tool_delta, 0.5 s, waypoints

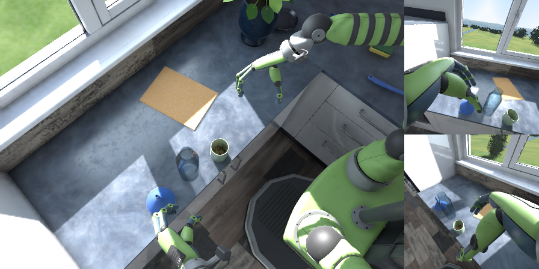R 188 794 453, -6 87 -49, -95 11 31, 104, tips 15 -19 143, 23 100 144, 6 101 144. L -37 737 81, 13 77 62, 94 12 -34, 48, tips 15 -7 146, 23 -70 144, 6 -71 144. Camera 1138, 1 93 37, 100 -1 0

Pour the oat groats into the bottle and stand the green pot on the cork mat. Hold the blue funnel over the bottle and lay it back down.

R463561582508532487499t500499500i500500500m500500500 L419451578511538489496t500496500i500500500m500501500
